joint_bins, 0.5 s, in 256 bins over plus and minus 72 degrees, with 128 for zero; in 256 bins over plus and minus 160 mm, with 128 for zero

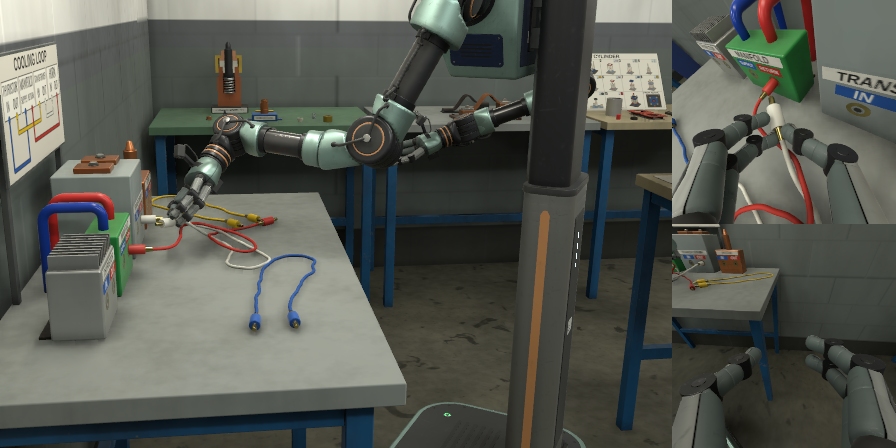R joints -38 40 110 122 -23 -11, 393 -260 70, 74 57 -36, 63 -78 6, 49, tips 0 -34 145, 12 32 147, -12 32 147. L joints 16 19 78 -35 -86 146, 512 563 83, 6 81 -59, 88 -33 -35, 6, tips 0 5 143, 12 -23 146, -12 -11 144. Torso joints 811. Base. Camera -420 1726 487, 43 -86 -27, -89 -45 1

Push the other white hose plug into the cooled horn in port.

128 128 128 128 128 128 99 128 128 128 128 128 128 128 128 128 122 116 142 125 143 106 0 128 128 128 128 128 128 128 128 128 128 128 128 128
